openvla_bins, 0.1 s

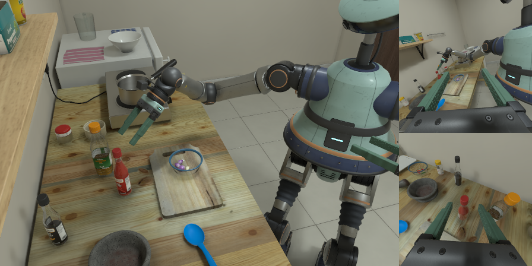R -224 9 993, -60 80 -3, -62 -45 64, 63. L 382 28 726, -61 -40 68, 78 -19 59, 80. Camera 808, -1 -81 -59

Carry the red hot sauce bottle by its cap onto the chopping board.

127 131 128 128 129 129 201 128 128 128 128 128 128 255
